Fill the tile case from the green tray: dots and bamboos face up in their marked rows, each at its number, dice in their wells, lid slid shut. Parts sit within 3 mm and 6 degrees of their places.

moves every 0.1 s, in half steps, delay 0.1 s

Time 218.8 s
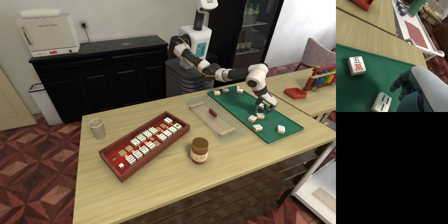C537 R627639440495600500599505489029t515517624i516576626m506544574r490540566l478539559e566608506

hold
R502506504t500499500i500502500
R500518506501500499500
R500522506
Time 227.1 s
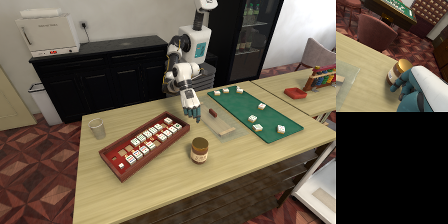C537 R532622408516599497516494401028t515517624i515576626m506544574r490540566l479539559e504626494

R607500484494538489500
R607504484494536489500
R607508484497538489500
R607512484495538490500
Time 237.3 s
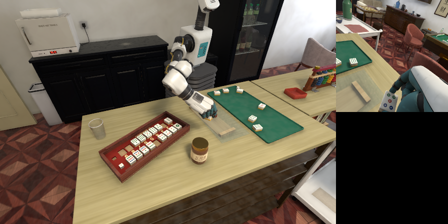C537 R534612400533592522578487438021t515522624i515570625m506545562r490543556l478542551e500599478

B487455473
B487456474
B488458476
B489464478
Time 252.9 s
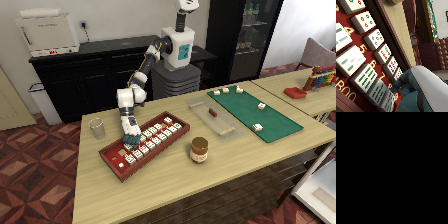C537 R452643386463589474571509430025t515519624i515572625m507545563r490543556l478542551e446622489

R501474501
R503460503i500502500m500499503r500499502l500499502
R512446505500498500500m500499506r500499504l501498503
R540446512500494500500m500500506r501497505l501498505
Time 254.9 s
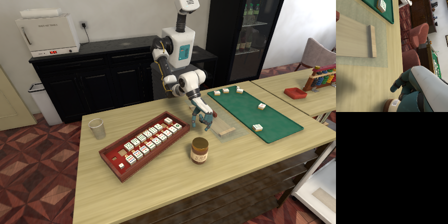C537 R538630402478589459593506464028t515517624i515576626m507544574r490541566l479539560e505629489

R617496526500484500500
R616496524500484500500
R617496526499482499500
R617496526499482499500
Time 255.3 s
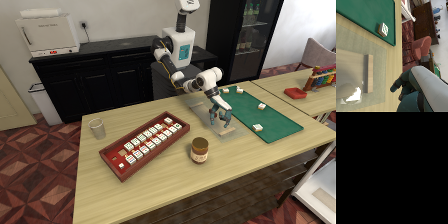C537 R561630407483589457596506474028t515517624i515576626m507544574r490541566l479539560e521624494

R614496526499484499500
R617496526499484499500
R616496527499484499500
R617496526499484499500
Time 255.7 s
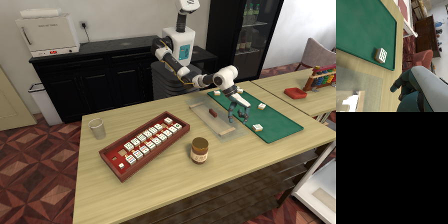C537 R585630411488589455599506485028t515517624i515576626m507544574r490541566l479539560e532617498

R613498525499484499500
R603510524499486499500
R589522521497486497500
R559536516500490497500
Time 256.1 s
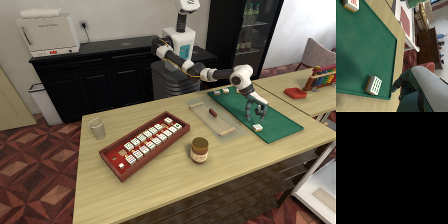C537 R609633416494588454600505497028t515517624i515576626m507544574r490541566l479539560e542601499

R529540507500494497500
R507530504
hold
hold
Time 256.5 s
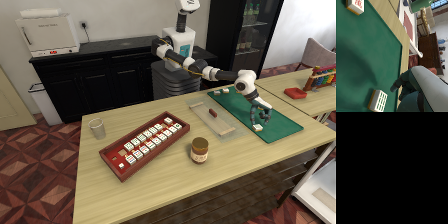C537 R613639417496588454600504499028t515517624i515576626m507544574r490541566l479539560e543598499

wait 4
R497496503
hold
hold
hold
R500510503t500498500i500502500
R500520503
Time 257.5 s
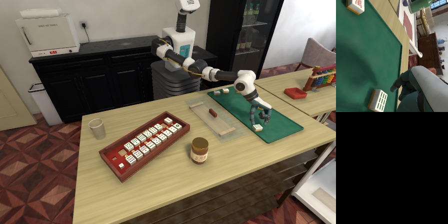C537 R613639416496588453600504499028t515517624i515576626m507544574r490541566l479539560e543599499

R499524504t500498500
R499518504
R499510504
hold
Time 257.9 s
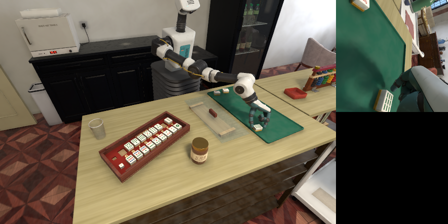C537 R613643416496588453600504499031t515516624i515578625m507544574r490541566l479539560e542600499

hold
Rt500506500i500495500
hold
R499498504i500495500
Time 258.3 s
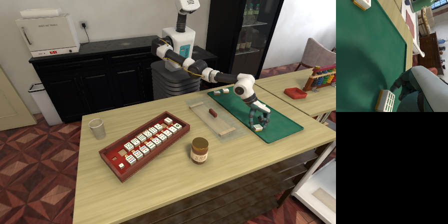C537 R613644416496588453600504499027t515518624i515575626m507544574r490541566l479539560e542599499

Rt500504500i500494500
Rt500501500i500497500
Rt501507499i501493499m500500498r500500499l500500499
Rt501513497i502488497m500500497r500500497l500500497
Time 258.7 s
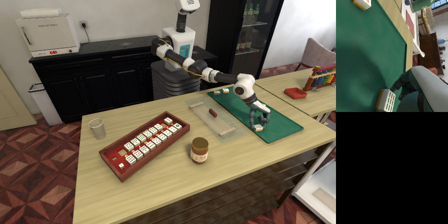C537 R613644416496588453600504499023t515520625i515573626m507544574r490541566l479539560e542599499

Rt501514497i502486497m500500497
Rt501515497i502485497m500500497r500500497l501500497
Rm500500497r500500497
R499494504m500500497l501501498
Rm500500497r500500497l500500498
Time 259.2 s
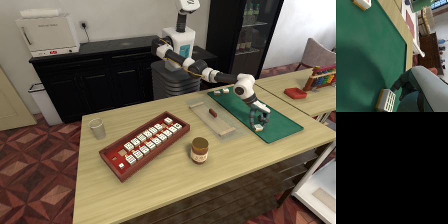C537 R613644416496588453600504499021t515522624i515571626m507544569r490541561l479539555e542599499

R497492503
R497490503m500500497r500501497l500500498
R499484504
R497468506m500500497r500501498l500501498
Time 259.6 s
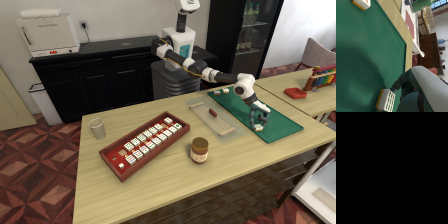C537 R613643416496588453600504499021t515522624i515571626m507544566r490541558l479540553e542599499

R493446505499502501500
R470428497499508501500m500501498r499501498l500501499
R446422491500514500500
R414432484500518500500
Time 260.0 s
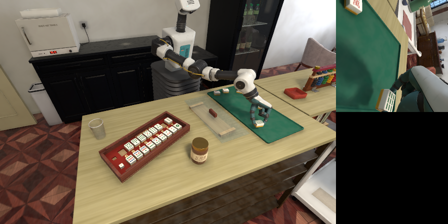C537 R609633416494588453600504496021t515522624i515571626m507545563r490542556l478541551e542602500

R397444479501518501500
R387456478501518501500
R386458477501518501500
R383462477500518503500
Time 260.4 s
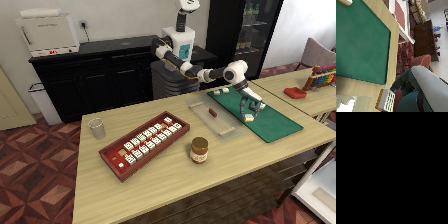C537 R592623412490588454599504486022t515522624i515571626m507545563r490542556l478541551e537609498

R384462476500518503500
R386466477501518501500
R386466477500520500500
R384470476501520501500
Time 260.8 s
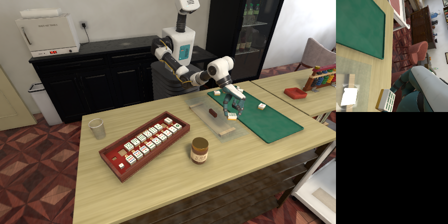C537 R566616406483589457596505472022t515522624i515571626m507545563r490542556l478541551e526615491

R384476476500518503500
R383484474500518503500
R381490476499518501500
R381494476500518500500
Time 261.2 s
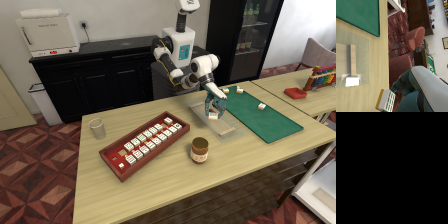C537 R542613401477588459591506460022t515522624i515571626m507545563r490542556l478541551e513618485

R381496476501518501500
R381496476501518501500
R381498476501520501500
R381502476499520501500
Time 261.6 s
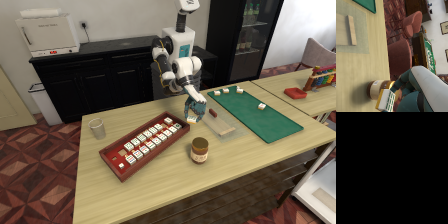C537 R521612396472588463587506450022t515522624i515571626m507545563r490542556l478541551e500619481

R381510476499518501500
R383518477499518501500
R384522476500518500500
R384526476500518500500
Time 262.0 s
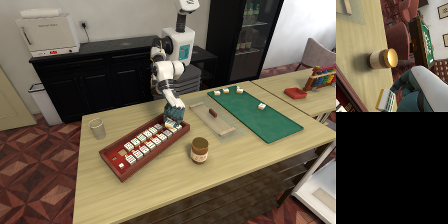C537 R497615391467588466579507440022t515522624i515571626m507545563r490542556l478541551e482620479

R386528477500518500500t502515497r500501500l500501500
R386530477499518501500
R386532477499518501500
R386534477500518503500
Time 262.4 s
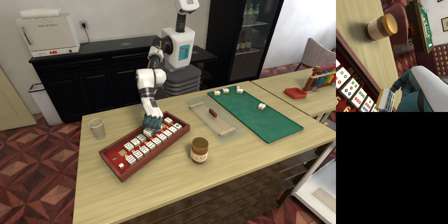C537 R471622385463588471570507429022t516522624i515571626m507545563r490543556l478542551e462618481

R390538478500518500500
R404548480500518500500
R423556484499516501500
R451556491499512501500
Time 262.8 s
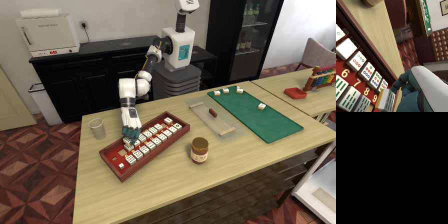C537 R450631380460588477561507421022t516522624i515571626m507545563r490543556l478542551e454617482

R476550497499508501500
R494530503
hold
hold
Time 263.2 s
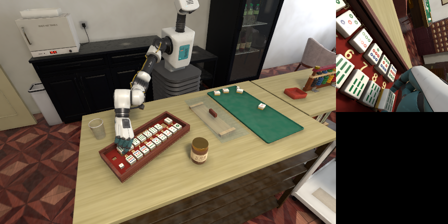C537 R445641379458588479557508418022t516522624i515571626m507545563r490543556l478542551e453619484

hold
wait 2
R503494503
hold
R503494503
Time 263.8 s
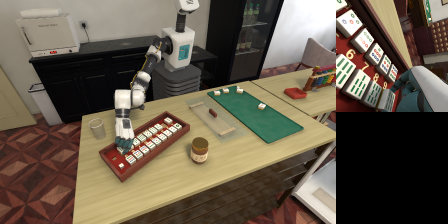C537 R446640379458588478557507418022t516522624i515571626m507545563r490543556l478542551e453619484

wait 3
R499498504501498501500
R499502504503498503500
R499510504503498503500
R500514503
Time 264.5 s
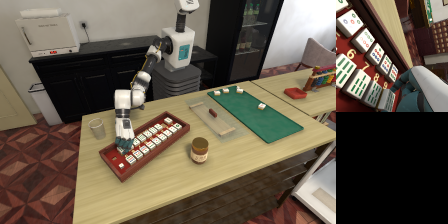C537 R445641379457588479558509419022t516522624i515571626m507545563r490543556l478542551e454619483

R500510503
hold
hold
hold
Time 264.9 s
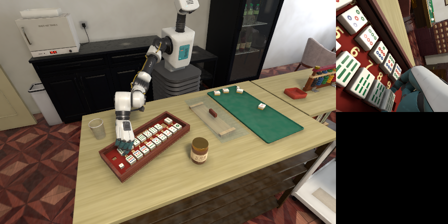C537 R445643379457588479558509419022t516522624i515571626m507545563r490543556l478542551e454619484

Rt501507499i501492499
R503496503t501500500i501500500
R503492503t500498500i500502500
R503488503t500496500i500504500
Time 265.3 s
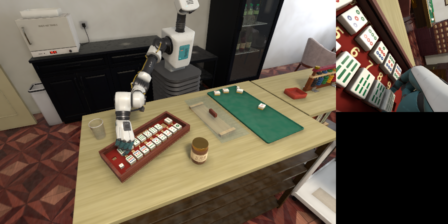C537 R445643379457588479558510419025t515519625i515572626m507545563r490543556l478542551e454619483

R503482503i500504500
R500474503
R502458504501500499500i500502500m500499504r500499502l500499501
R506446508501500496500i500501500m500498507r500500504l501498505
